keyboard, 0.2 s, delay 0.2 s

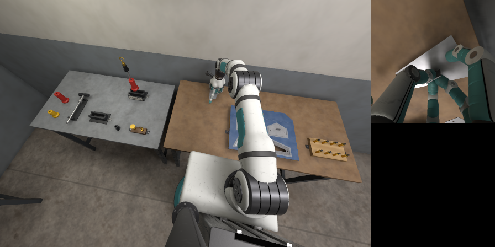R 224 892 709, 0 100 0, 100 0 -10, 1, tips 0 -5 144, 43 -14 146, 6 8 142, -6 8 142, -113 -36 129. Base. Camera 922, 0 90 44, 100 0 0

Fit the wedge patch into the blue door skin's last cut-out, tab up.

> d20 r30 s24 q4 x1
